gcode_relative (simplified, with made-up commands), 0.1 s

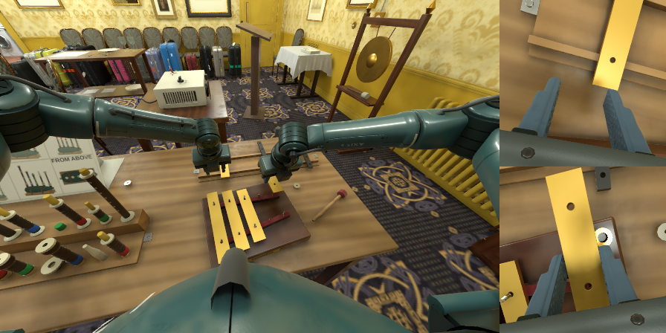R 478 -108 100, 34 7 -94, 21 -98 0, 33. L 547 84 82, 34 5 -94, 16 -99 1, 45. Base. Camera 112 -6 502, 73 -6 -69, -8 -100 0

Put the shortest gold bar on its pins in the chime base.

T1 G91 G1 X-19.5 Y-4.0 Z-0.2 A0.2 B-0.2 C0.4 S0.0
T2 G91 G1 X16.6 Y-5.7 Z-2.8 A0.0 B0.2 C-0.6 S44.6
